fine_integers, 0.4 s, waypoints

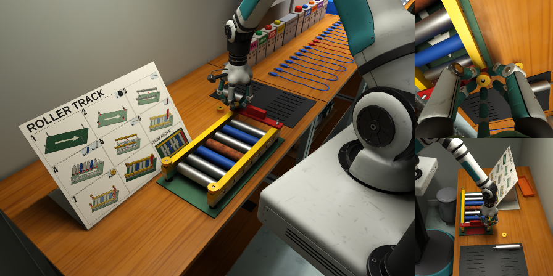R 587 -160 92, 0 0 -100, 44 -90 0, 36, tips 0 -26 146, 25 -8 146, 15 21 147, -16 21 147, -23 -5 146. Base. Camera -41 501 662, 60 -50 -63, -65 -76 -1
58696,-15980,9240,-30558,-7129,45,3597,0,-2579,14624,2465,-846,14644,1543,2086,14655,-1585,2089,14695,-2277,-533,14560,0,0,0

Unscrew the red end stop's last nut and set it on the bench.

58455,-15896,9172,-30741,6437,23,3582,0,-2569,14625,2449,-848,14647,1614,2140,14645,-1588,2159,14729,-2553,-884,14659,-2,4,1
